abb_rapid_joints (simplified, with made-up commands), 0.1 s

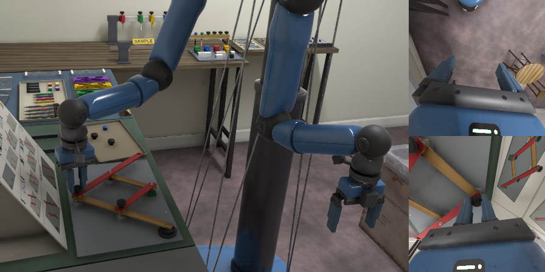R joints -18 24 67 0 -92 110, 557 -58 870, 0 0 -100, 100 -3 0, 23. L joints 90 -10 123 0 -113 -20, 80 498 938, 0 0 -100, -94 34 0, 94. Torso joints 770. Base. Camera 925 1015 1604, -53 -72 -45, -82 56 7
T_ROB_R: MoveAbsJ [-18.3,24.5,67.4,-0.1,-92.0,110.3], v10, fine, tool0;
T_ROB_R: g_MoveTo 23.5;
T_ROB_L: MoveAbsJ [90.0,-9.6,122.7,0.0,-113.1,-20.1], v10, fine, tool0;
T_ROB_L: g_MoveTo 94.0;
Set_torso [770.5];
Set_base [0.0,0.0,0.0];

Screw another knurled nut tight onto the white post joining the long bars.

T_ROB_R: MoveAbsJ [-18.4,24.4,67.5,-0.1,-92.0,137.3], v10, fine, tool0;
T_ROB_R: g_MoveTo 17.7;
Set_base [0.1,-0.2,0.0];
